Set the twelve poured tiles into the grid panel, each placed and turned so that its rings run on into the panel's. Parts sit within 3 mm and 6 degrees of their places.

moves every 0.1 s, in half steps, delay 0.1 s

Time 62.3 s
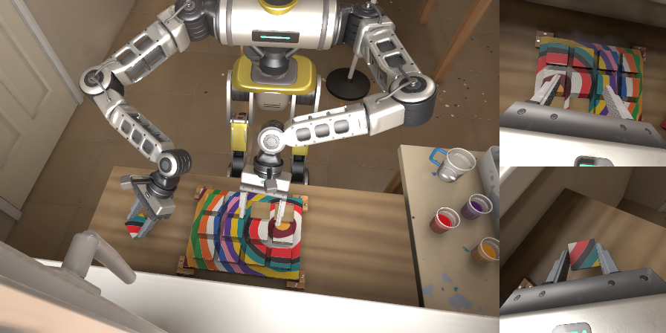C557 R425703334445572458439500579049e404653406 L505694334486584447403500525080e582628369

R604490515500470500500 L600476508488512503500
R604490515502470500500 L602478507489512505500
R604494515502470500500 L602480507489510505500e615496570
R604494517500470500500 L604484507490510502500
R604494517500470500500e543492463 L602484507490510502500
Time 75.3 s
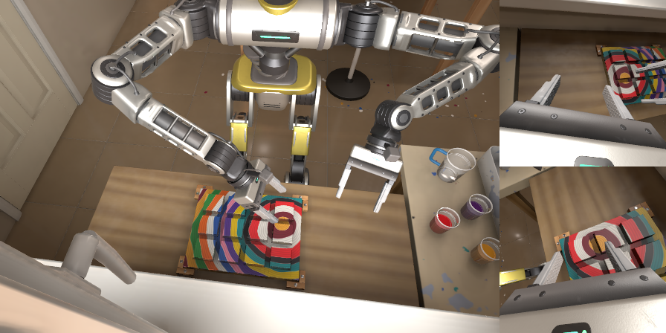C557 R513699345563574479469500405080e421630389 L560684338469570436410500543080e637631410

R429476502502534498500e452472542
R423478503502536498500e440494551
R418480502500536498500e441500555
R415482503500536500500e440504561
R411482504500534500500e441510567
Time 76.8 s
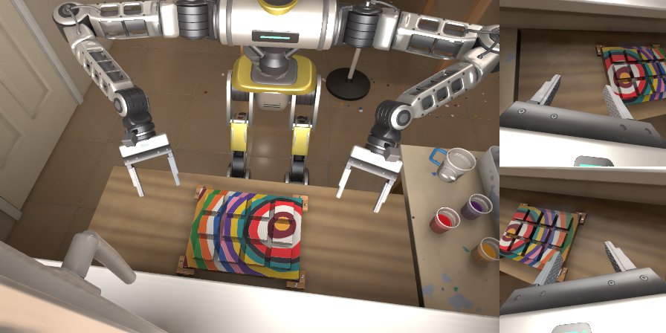C557 R438684349522571433405500469080e385633444 L560684338469570436410500543080e637631410

R462498503
R488500501
R500500500
hold
hold
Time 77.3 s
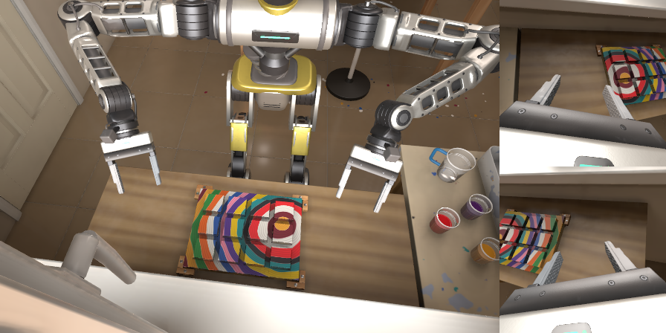C557 R429683350518571432403500475080e385635451 L560684338469570436410500543080e637631410

hold
hold
hold
hold
hold
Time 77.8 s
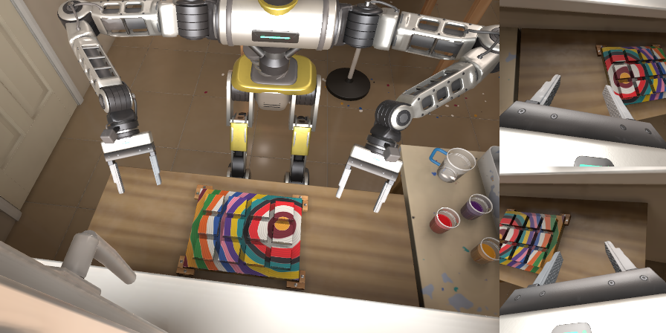C557 R429683350518571432403500475080e385635451 L560684338469570436410500543080e637631410

done
